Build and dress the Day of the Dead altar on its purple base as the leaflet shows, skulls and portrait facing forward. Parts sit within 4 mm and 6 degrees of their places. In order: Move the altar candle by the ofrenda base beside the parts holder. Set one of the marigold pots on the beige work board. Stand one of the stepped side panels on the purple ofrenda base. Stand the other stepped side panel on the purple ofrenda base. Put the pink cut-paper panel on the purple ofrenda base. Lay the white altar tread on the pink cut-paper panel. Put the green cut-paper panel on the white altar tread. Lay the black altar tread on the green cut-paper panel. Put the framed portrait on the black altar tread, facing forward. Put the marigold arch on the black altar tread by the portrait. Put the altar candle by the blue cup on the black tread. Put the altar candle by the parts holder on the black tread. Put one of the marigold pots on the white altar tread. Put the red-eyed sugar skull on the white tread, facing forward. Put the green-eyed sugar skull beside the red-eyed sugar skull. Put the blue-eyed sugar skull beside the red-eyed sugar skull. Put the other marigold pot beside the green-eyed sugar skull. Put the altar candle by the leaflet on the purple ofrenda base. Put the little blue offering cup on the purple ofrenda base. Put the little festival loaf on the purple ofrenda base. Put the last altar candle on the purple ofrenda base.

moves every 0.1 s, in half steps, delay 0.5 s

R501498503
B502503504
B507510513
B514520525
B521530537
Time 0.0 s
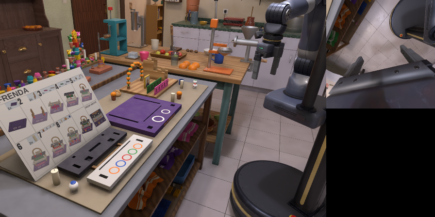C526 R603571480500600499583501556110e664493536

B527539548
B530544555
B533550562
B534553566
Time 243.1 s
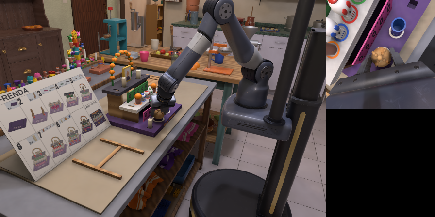C526 R498633508482587545594501535054e553512501

hold
R501498503
hold
R501500503
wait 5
R501508503
R499516502497500501500
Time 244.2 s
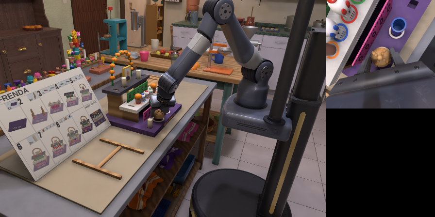C526 R498633508482587545594501535054e553512501

R499514502
R502508501
R502504501
R502502501500500500514
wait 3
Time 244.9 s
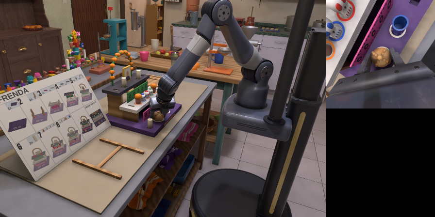C526 R497636509482588544594502535054e552514501

hold
hold
R509474512496500499500
R518450526492500497500
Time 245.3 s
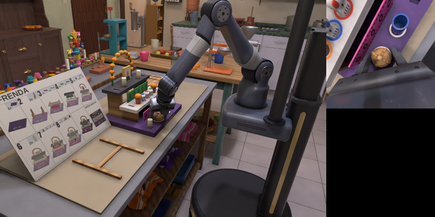C526 R497636509482588544594502535068e551514501

R533444548485500494500
R545452570481500493492
R546460583481500493500
R546468589481500493487
R541476592481500493500
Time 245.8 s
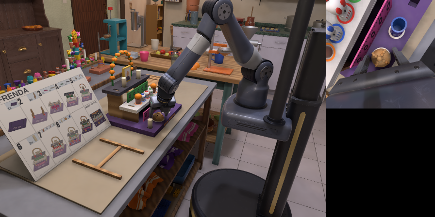C526 R499631511483589542594502535068e555510504

R537478597484500492493
R532482599484500492500
R528488598484500492493
R523494600484500492500
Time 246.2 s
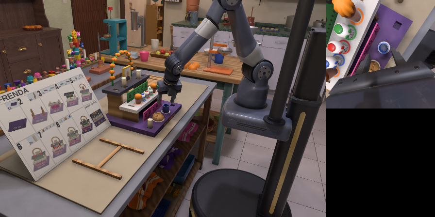C526 R509622531488596527594502535052e566499519

R517500598481500493500
R513512588481500493500
R508522571486498493500
R505530544489498494500
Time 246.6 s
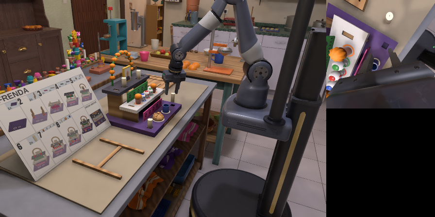C526 R515618550493598516594501535038e572495533

R503530520
R502520507
R501508503500500500500
hold
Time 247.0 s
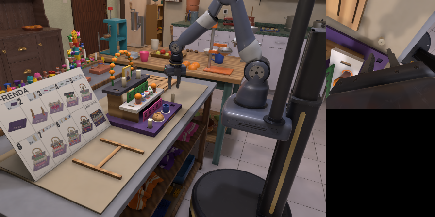C526 R518621569498600502594501535038e570499546

R500500500
R501500498
hold
hold
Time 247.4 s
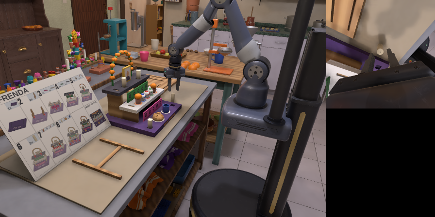C526 R518626572499600500594501535038e566501549

hold
R500522500
R501546498
R501552498
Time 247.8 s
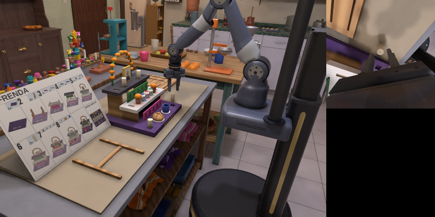C526 R518626572499600500594500535038e566502549

R501542498500500500493
R500528500
R502514501
R502504501
hold
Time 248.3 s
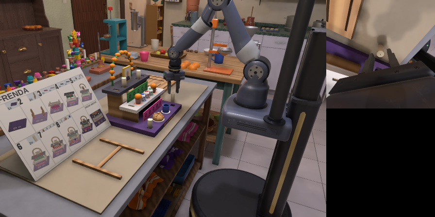C526 R518632572500600500594500535038e561506551

R501500498500500500493
hold
R502498501500500500493
hold
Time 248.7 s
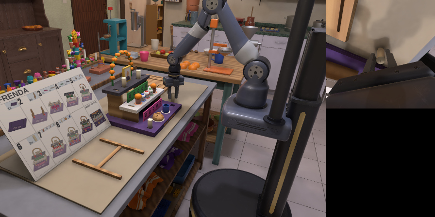C526 R518638572500600500594500535031e559508552

hold
R502500501499500502493
hold
hold
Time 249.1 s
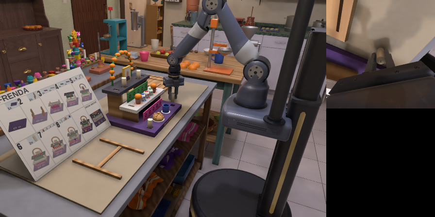C526 R517638571500600500594500535021e559508552

R502476490
R500454477
R500452449
R500458423
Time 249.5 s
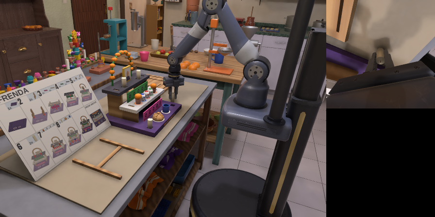C526 R518638572499600500594501535021e559508553

R499470416
R499484423
R499500444
R502510467498500499500
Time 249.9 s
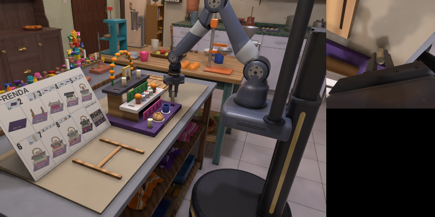C526 R517632568499600500594501535021e563503547

R501512485
R501506498
R501502503
hold
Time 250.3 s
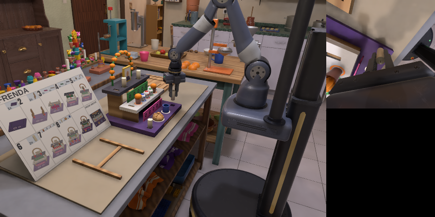C526 R517627551499600500594501535021e565500538

R502500501
hold
hold
hold
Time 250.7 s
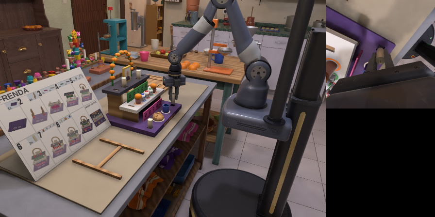C526 R517629548500600499594501535021e564501538

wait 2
R502506501
R503514499
R503514499
R500508500
R500506500
R502506501
hold
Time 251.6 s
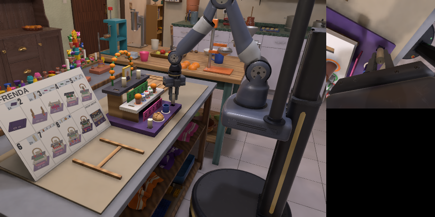C526 R517630548500600499594501535021e563501538

hold
hold
R502506501
R502514501
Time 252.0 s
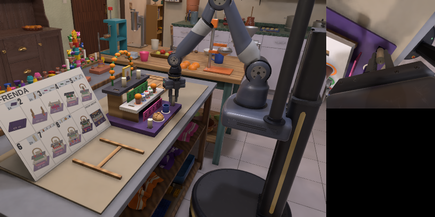C526 R517633548499600499594501535021e561502538

R500514500
R500506500
hold
hold
hold
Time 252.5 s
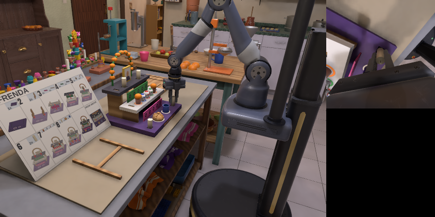C526 R517634548500600499594501535021e560503539

hold
hold
R502500501500500500515
hold
hold
R502498501
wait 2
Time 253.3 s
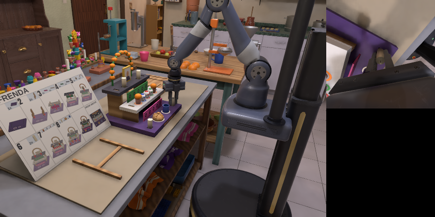C526 R517635548500600499594501535021e559504539

hold
hold
R503468499
R507438498
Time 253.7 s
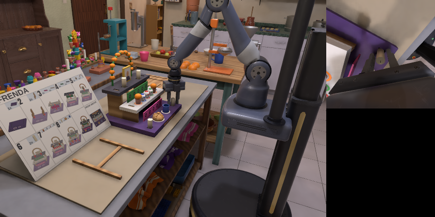C526 R517635548500600499594501535036e559504539

R517422494
R528426489500500500504
R528442489
R522466491500500500512
R522474491
R523474489500500500516
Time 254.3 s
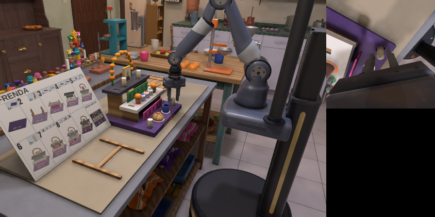C526 R518627547499600499594501535036e568498537

R525472490
R528472489500500500518
R530474488
R529474489500500500518
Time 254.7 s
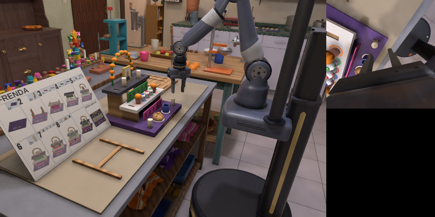C526 R523616545499600500594501535052e578492534

R528474489
R526476488501500498518
R528478489
R525480490498500499511
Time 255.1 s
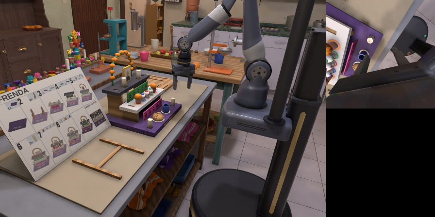C526 R529610542499600500594501535077e587489531

R520484492
R520488492
R522492491
R525496490
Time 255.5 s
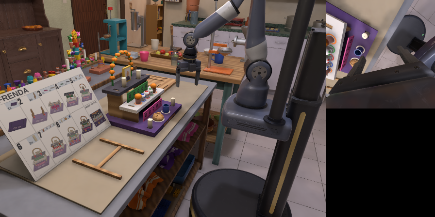C526 R535605540500600500594500535103e596487529

R517498494
hold
R502500501
hold
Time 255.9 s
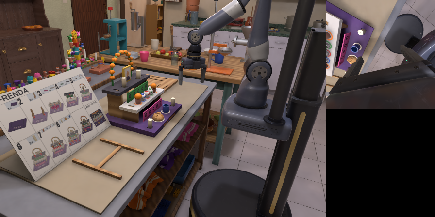C526 R539601538500600499594501535110e602486528

hold
hold
hold
hold
